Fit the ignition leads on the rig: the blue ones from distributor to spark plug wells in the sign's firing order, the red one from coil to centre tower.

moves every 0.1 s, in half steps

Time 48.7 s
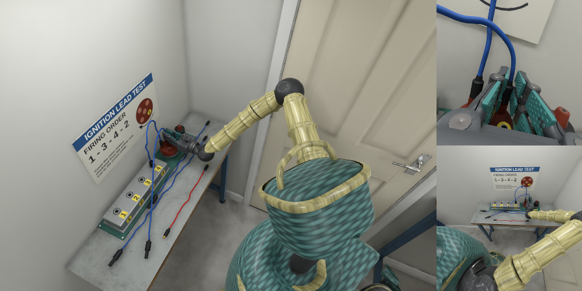C550 R442751481413499550550499587014e576667463

R500542500
R500538500495500493500e501512503
R500536500e499508502
R500520500497498494500e504500500
R500506500498498496500e505492499
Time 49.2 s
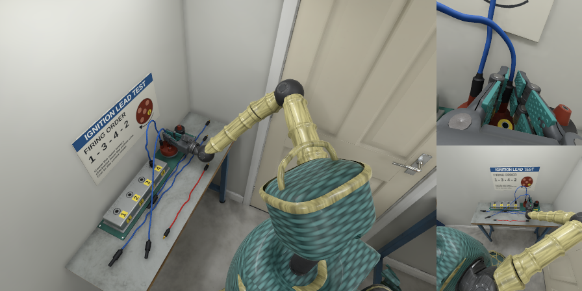C550 R442752481413499550550500587014e577668463

R500498500e504490498
R498494499
hold
R498494499500500500500
hold
hold
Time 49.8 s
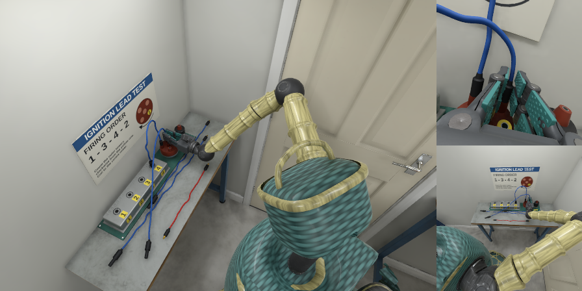C550 R442752481413501549549500587014e577667463

R501498498500500500500
hold
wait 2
R501498498500500500512
hold
hold
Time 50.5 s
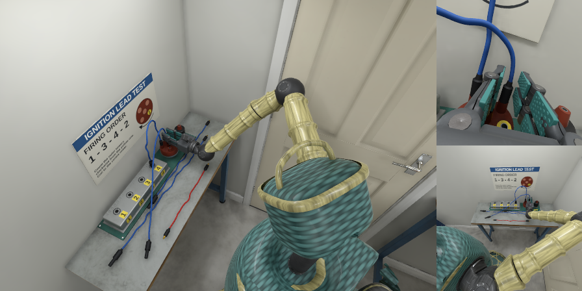C550 R442751481413500549549500587027e577667463

hold
hold
hold
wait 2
R511498493
R526494483
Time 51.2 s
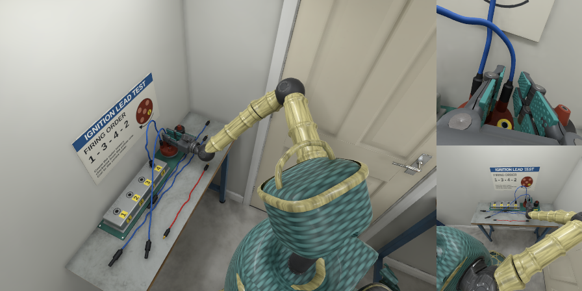C550 R442752481413501549549500587026e578666463

R546492464494502499500
R557494443485506494500
R543498414473510487500
R520502394463512481504e490450485
R494504388456516477500e457442479
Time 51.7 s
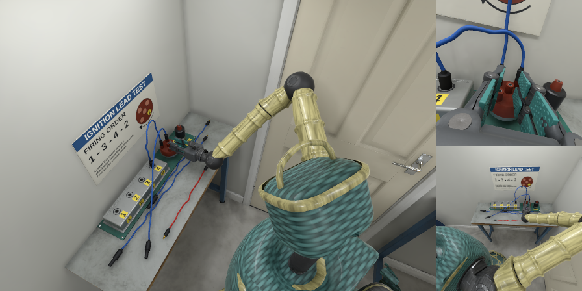C550 R454751462417518553555512582028e584657461

R480506387454518476500
R474508385455520474500
R473510383453522473500
R474508381454522471500e406438450
R474508378456522472500e409446449
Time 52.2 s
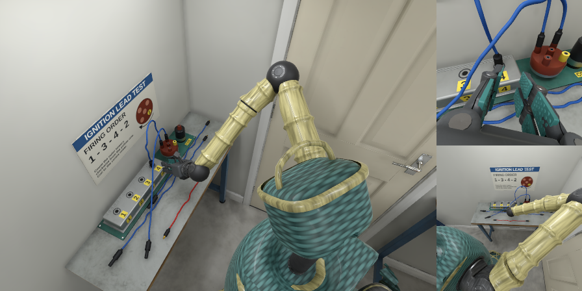C550 R449753431437559551575527561030e561640451

R474508378456522472500e411452446
R472508377454522471500e416460446
R472508377453522473500e424478456
R474506378455522474500e432496465
R474508381456522472500e438514475
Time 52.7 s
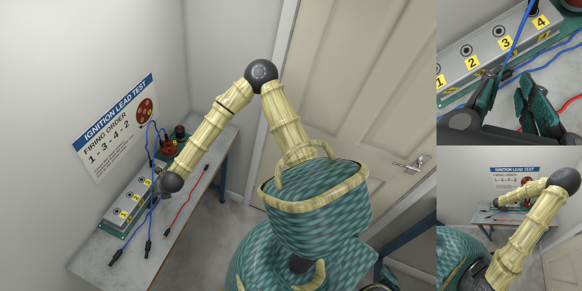C550 R442756397465589530591526531030e539632438

R473508383456522472500e441534486
R474506385456522472500
R476508391458524473500
R478512399465522477500
R482516411473516479500
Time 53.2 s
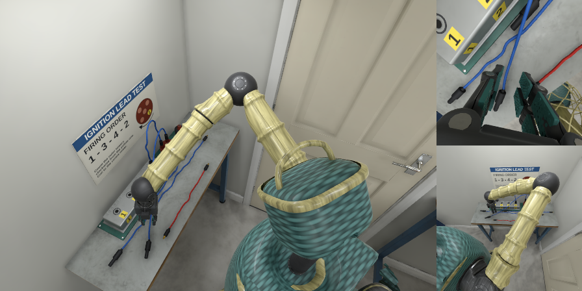C550 R436758367492600498600508504030e523644435

R488526437482512487500
R494534462488508493500
R500530484493504496500
R501522498497502498500
hold
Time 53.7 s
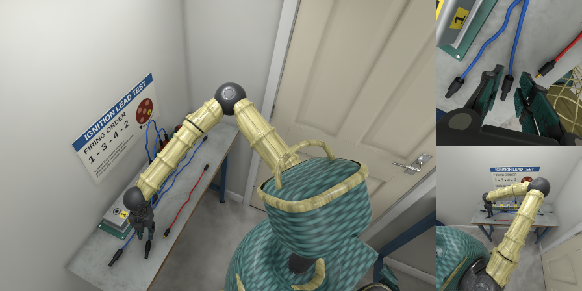C550 R434765358500599489600500497030e516653434

R500502500
hold
hold
R501506498
R500512496
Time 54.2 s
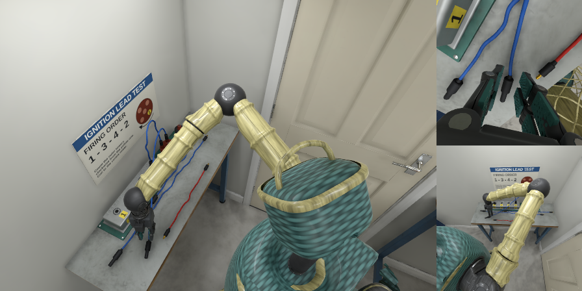C550 R435767358500599488600500497030e516654435

R502522492
R503530490500498500500
R501534491500496500500
R500534493500496500500
R501530494
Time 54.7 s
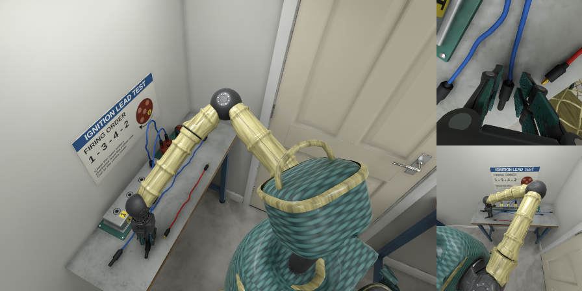C550 R435775356500599488600500499030e512658434

R502524497
R501514498
R501508498
hold
hold
